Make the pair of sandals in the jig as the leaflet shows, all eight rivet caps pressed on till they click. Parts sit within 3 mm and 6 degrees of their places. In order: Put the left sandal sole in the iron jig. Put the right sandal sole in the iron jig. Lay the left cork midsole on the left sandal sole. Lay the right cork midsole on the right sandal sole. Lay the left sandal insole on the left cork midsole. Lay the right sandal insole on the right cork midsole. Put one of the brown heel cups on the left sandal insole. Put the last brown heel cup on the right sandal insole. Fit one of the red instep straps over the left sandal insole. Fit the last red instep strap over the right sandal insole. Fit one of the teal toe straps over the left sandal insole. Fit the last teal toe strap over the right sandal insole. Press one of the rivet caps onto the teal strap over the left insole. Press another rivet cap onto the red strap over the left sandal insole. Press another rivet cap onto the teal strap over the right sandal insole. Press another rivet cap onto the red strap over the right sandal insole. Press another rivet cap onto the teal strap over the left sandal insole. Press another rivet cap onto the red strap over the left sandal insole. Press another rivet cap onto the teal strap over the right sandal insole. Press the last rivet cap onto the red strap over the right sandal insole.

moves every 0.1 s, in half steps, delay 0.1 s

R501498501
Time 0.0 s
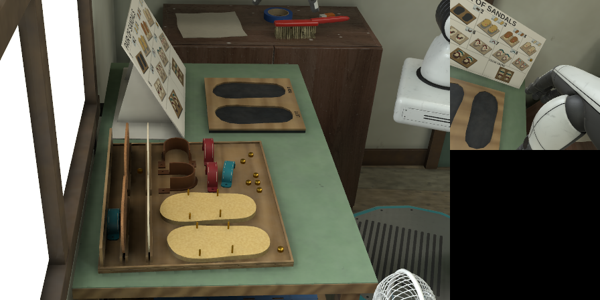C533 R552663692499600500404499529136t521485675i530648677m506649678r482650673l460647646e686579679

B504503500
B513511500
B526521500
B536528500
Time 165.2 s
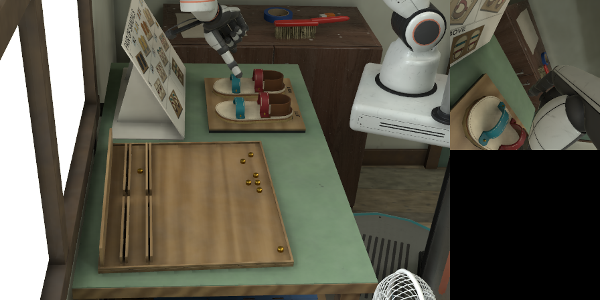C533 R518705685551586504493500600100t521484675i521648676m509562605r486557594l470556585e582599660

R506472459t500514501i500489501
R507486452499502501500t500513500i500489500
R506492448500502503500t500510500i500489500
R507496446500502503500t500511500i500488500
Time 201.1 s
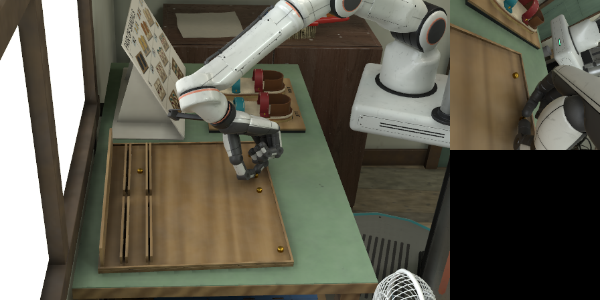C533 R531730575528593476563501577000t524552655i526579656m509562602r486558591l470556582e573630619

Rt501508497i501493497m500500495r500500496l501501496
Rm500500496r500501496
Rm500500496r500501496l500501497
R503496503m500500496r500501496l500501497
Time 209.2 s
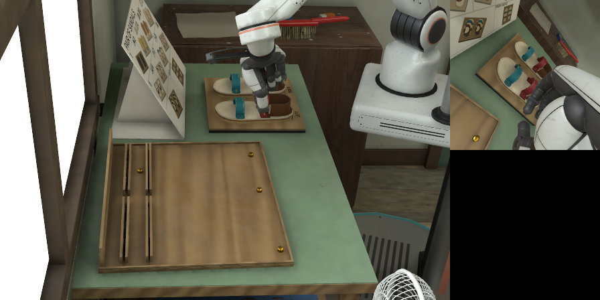C533 R534703607523597497486506599004t524548654i525586657m509561605r486557594l470555584e600592638

R500502378500434506500
R500506378500434506500
R500518381500442506500
R500532384500450506500
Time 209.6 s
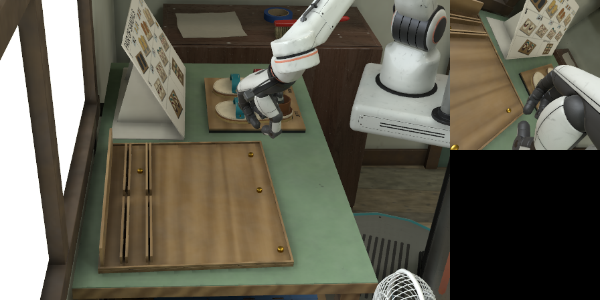C533 R533704581518598510441502581004t524548654i525586657m509561605r486557594l470555584e604596626

R499556402499462504500
R497572431497476503500
R498570465
R500554489496498502500
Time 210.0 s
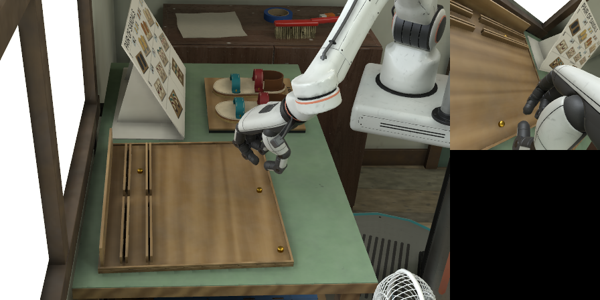C533 R533717562513598517423500563004t524548654i525586657m509561605r486557594l470555584e604605613

R497528503
hold
hold
hold
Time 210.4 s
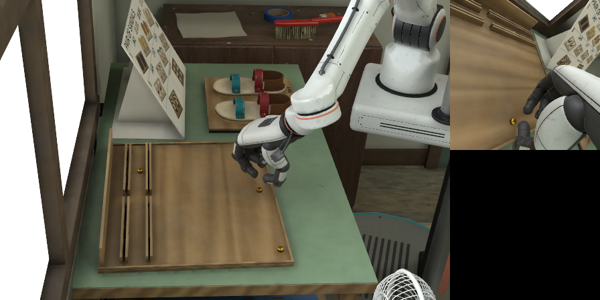C533 R533722561512598515422500563004t524548654i525586657m509561605r486557594l470555584e603608611

hold
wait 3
R499500501
hold
hold
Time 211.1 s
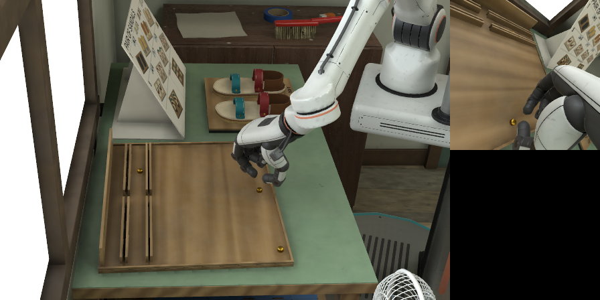C533 R533722561512598515423500563004t524548654i525586657m509561605r486557594l470555584e602608611

hold
R500518503
R500538503499500501500
R501540501
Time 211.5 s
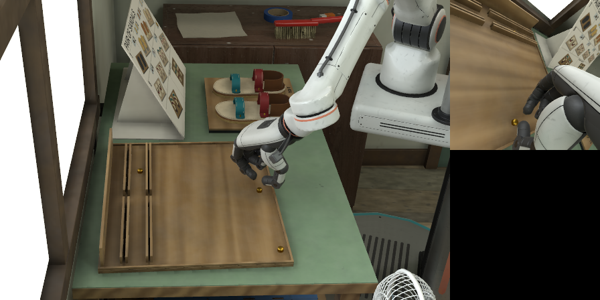C533 R532726561512598515423500563004t524548654i525586657m509561605r486557594l470555584e602610610

R501526501
R501512501
hold
hold
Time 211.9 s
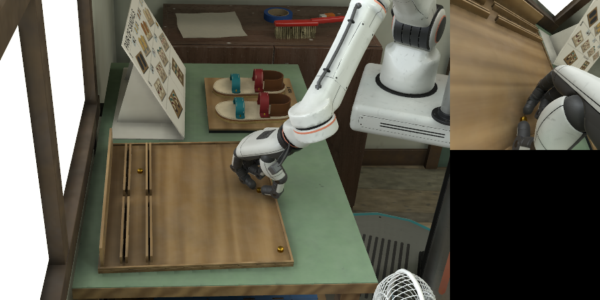C533 R532730561512598514423500563004t524548654i525586657m509561605r486557594l470555584e601611609

Rt500502501i500497500
Rt501505501i501495500
Ri501494500
Rt500504500i500494500
Rt500504499i500494499
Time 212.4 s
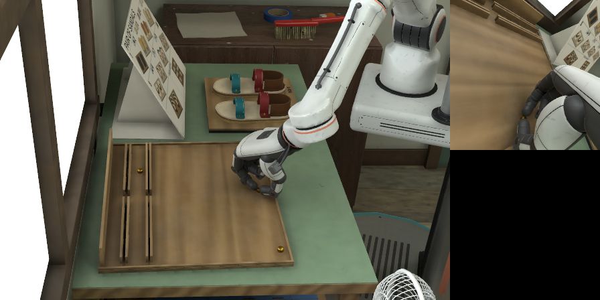C533 R532730561512598514423500563000t525552655i526581657m509562605r486557594l470555584e601611609

Rt500501498i500498498
Rt501503497i501496497m500500497r500500497l501501498
Rm500500496r500500496l501501497
Rt501505498i501495498m500500495r500500496l501501496
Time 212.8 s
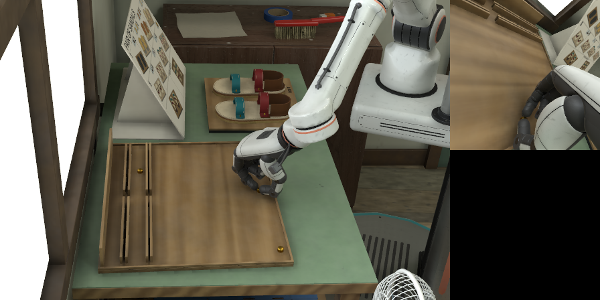C533 R532730561512598514423500563000t525552655i526580657m509562604r486557592l470556583e601611609

Rt500505498m500500495r500500496l500500496
Rt500504499i500496499m500500495r500500496l500501497
Rt500504498m500500496r500501496l500501497
Rm500500496r500501497l500501497
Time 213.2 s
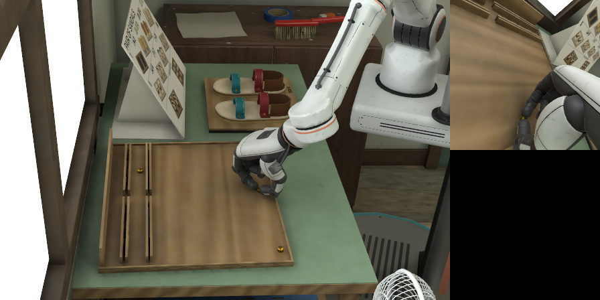C533 R532730561512598514423500563000t524552655i526579657m509562597r486557587l470557578e601611609

R500494503m500501497r499501497l500501497
R502476504
R500456511500498500500i501496498m500501499r499502498
R495444540500496500500
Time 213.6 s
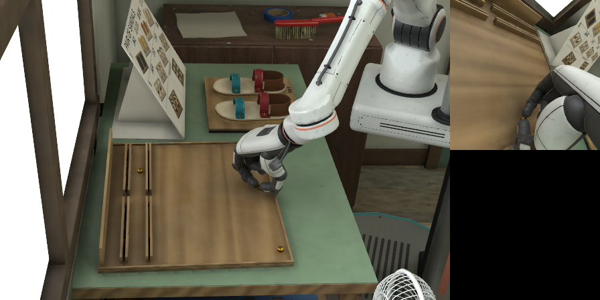C533 R532726562512598514422500563000t524552655i526579657m509563594r485558583l469558575e602609611

R490442574500492500500
R487450604499482499500t501505498m500500499
R486462622500474497500i501495497m500500498r500501499l501500499
R485474629501472499500t501506498m500501497r500501498
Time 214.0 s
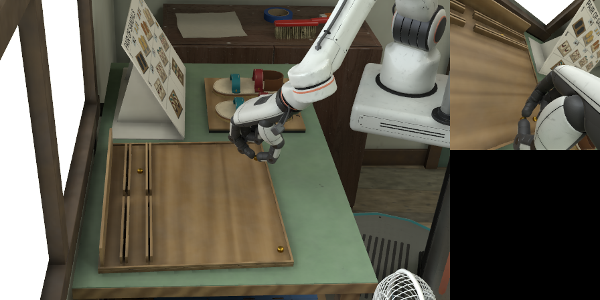C533 R530716579511598515416501555000t524552655i526579657m509563593r485559582l469558575e605598622

R485480629500470500500t501507497i501494496l500501498
R485484632500470500500t501508496i501493496r500501498
R486486630501470499500m500500499
R485490629501470499500
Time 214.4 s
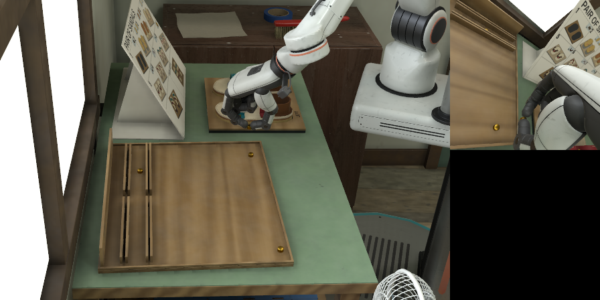C533 R526713607509598516406502535000t524552655i526579657m509564590r486561580l469559573e613585642

R485498629500472500500r500501499
R486516619501478501500
R488532599501486501500
R493542560
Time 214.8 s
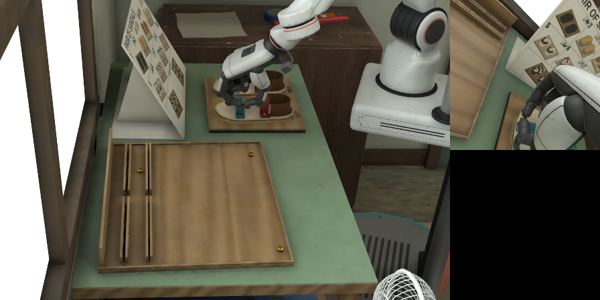C533 R523714633506598518401503516000t524552655i526579657m509564589r486561580l469559573e620580656

R499542524
R502526504
R500508500
Rt501507497
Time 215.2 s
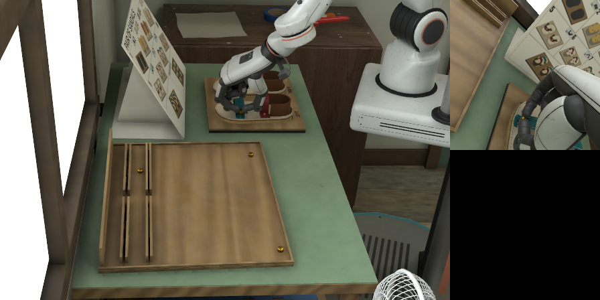C533 R522722638506598518401503515000t524552655i526579657m509564589r486561580l469559573e616581656

Rt501505498i501496498
Rt501504498m500500501r500500501
Rm500499502r500499501l501499501
Rr500499502l501499502
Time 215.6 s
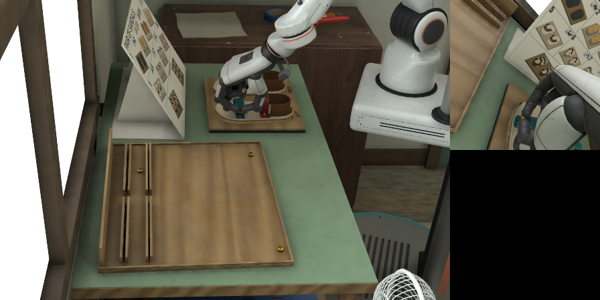C533 R522722638506598519401503515000t525552655i526579657m509564590r486561580l469559573e616581656

R501500501m500500502
R499504501501500499500
R499506501
R501506501
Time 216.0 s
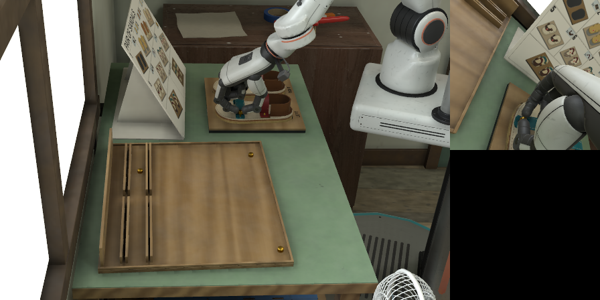C533 R522722638506598519401503515000t525552655i526579657m509563592r486560582l469558574e615582656

R503504503
R503504503
R501504501
R501504501
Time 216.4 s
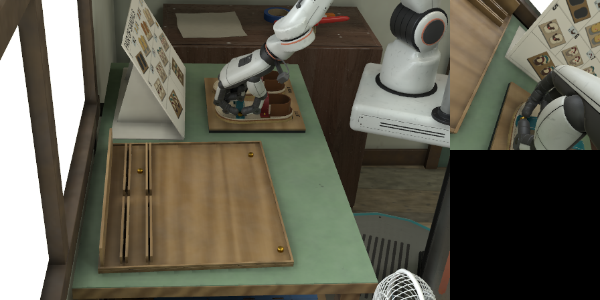C533 R522724638506598519401503515000t525552655i526579657m509564592r486560582l469558574e613582655

hold
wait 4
R503498500
hold
hold
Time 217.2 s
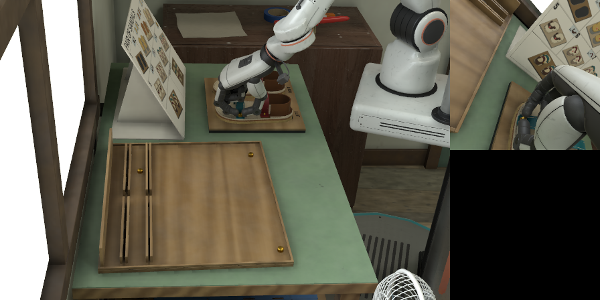C533 R522724638506598519401503515000t525552655i526579657m509564592r486560582l469558574e613582655

R501498501
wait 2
R501502501
R501508501
R501510501
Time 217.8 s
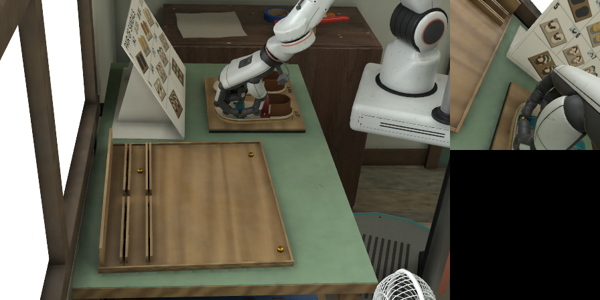C533 R522724638506598519401503515000t525552655i526579657m509564592r486560582l469558574e613582655

R501512501t501506498
Ri501495498m500500499r499500499l500500499
Rm500500498r499501498l500501499
Rt502507498i501494497l500501498
Rt502508497i501493497m500500498
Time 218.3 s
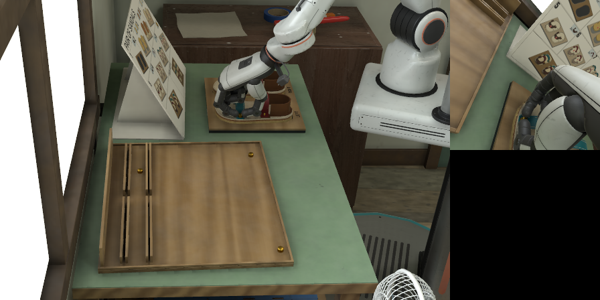C533 R522725638506598519401503515000t524551654i526579656m509564591r485561580l469559573e612583655

Rt502511496i501491496m500500499l501500500
R501502501t503518493i503485492m500500501r500500501
R503496503t503516493i503486492m500500501
R501494501t501505497i501495497r500500499l500500499
R501492501t499498499i499500499m500500499r500500499l500500499
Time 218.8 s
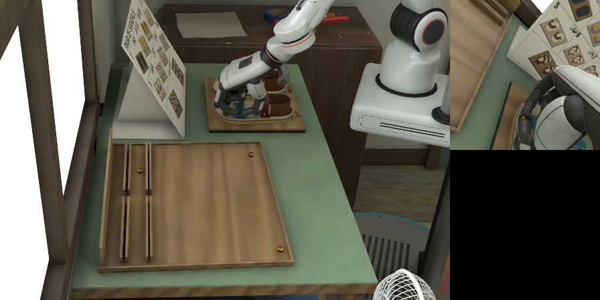C533 R522725638506598519401503515000t524552655i527579657m509564591r485561581l469559573e613582655

Rt499497499i499501499
R501494501t500497500i500502500
R501496501t500496500i499505500m500500502r500500502l500499501
R501492501t500498500i499505500m500499508r500500505l501498505
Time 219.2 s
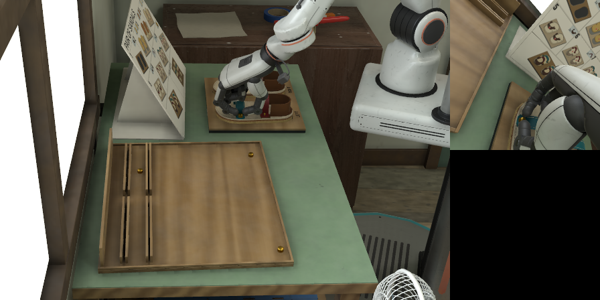C533 R522724638506598519401503515003t524549654i526582656m510564590r486561580l468559572e614582655

R503476497t500499500m499499508r500498505
R504458484500502500500m499500509r500496506l501498508
R509456450506508500500t501500500m500500503r500497506l501500505
R513464413513516498500m500500503r500500503l500501504
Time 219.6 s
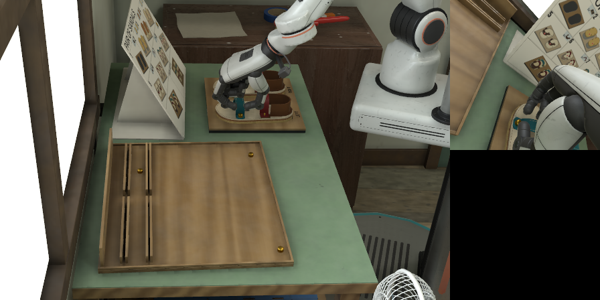C533 R523717633506598520402503518005t524547654i525586657m509562600r486557588l469556581e617581655

R517478384518522498500m500500503r500500503l501500502
R518494376520526497500r500500503
R520512378518526495500m500500503r500500503l501499501
R519526393515522495500m500500503r500500502l500499501
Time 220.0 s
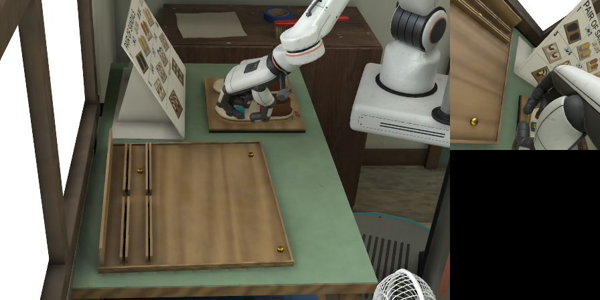C533 R526714612511595530406500534005t524547654i525586657m509562603r486557592l470556583e612585643

R515538429508512497500l500499501
R508544466503504497500r500500501
R504528493l501500501
R501510499
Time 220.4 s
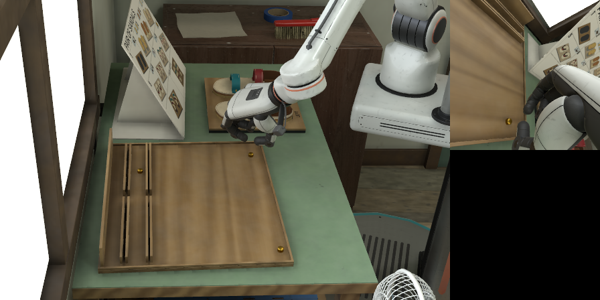C533 R528721599515592535409500541005t524547654i525586657m509562605r486557593l469555584e604595628

hold
hold
R500520503
R500540503499500501500
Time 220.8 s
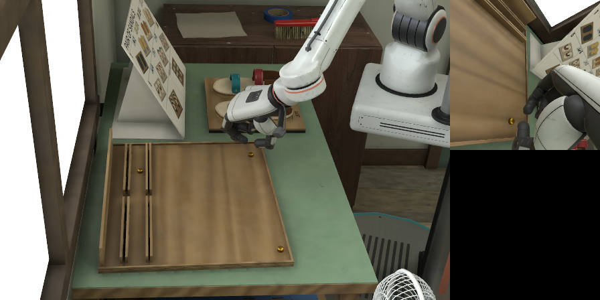C533 R528722598515593534409500541005t524547654i525586657m509562605r486557594l470555585e604595627

R502540504
R504526504
R503512503
hold
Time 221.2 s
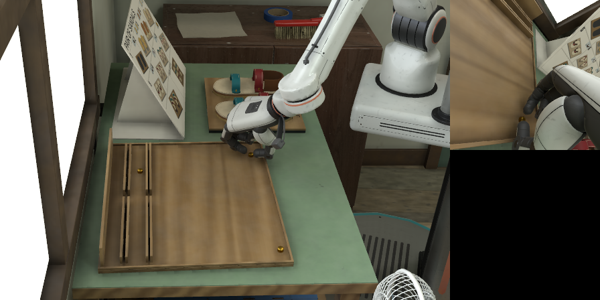C533 R529730599515593534409500541005t524547654i525586657m509562605r486557594l470555585e601598625

hold
Rt500502500i500497500
Rt500505500i501495500
hold
Ri501495500
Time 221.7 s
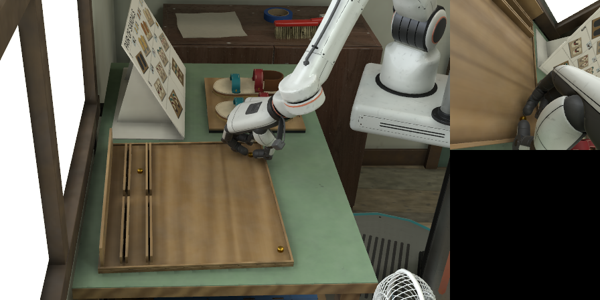C533 R529730599515593534409500541000t524551654i526582657m509562605r486557594l470555585e601598624

Rt500502501i500495500
Rt500502501i500495500
Rt500500499i500499499
Rt501503497i501497497m500500497r500500497l500500497
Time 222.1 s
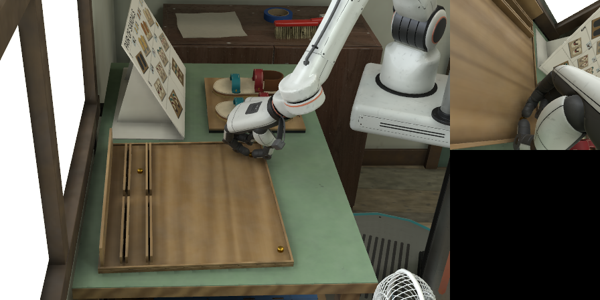C533 R529730599515593534409500541000t524552656i526579658m509562605r486557594l470555585e601598625

Rt501506496i501494496m500499495r500500496l501500496
Rt501507497m500500495r500500496
Rt501506498i501495498m500500495r500500496l501501496
Rt500504499i500497499m500500496r500500496
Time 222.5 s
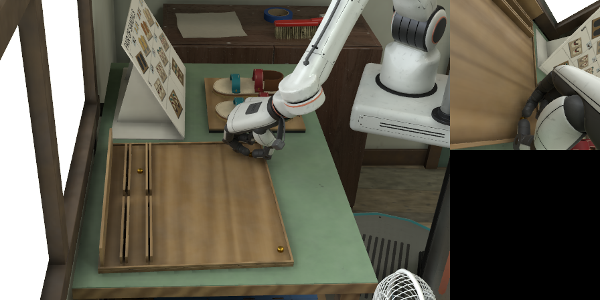C533 R529730599515593534409500541000t524551654i526579656m509562600r486557590l470556581e601598624

Rm500500496r500501496l500501497
Rm500500496r500501496l500501497
Rm500501496l500501497
R501496501r499502498l500501498
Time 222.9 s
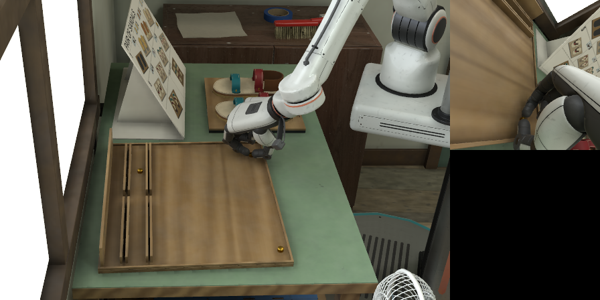C533 R529730599515593534409500541000t524552655i526579657m509562594r486558584l470557576e601598624

R500488500
R499478499
R500466500
R502456507
